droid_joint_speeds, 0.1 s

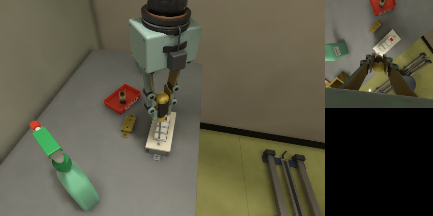R joints 13 54 76 0 50 -141, 950 -205 238, 0 0 -100, -78 -62 0, 31. Torso joints 205. Base. Camera 904 151 631, 7 -67 -74, -98 -17 5

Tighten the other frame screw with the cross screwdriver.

[0.00, 0.00, 0.00, 0.01, 0.00, -1.40, 1.00, 0.000, 0.000, 0.000, 0.00]
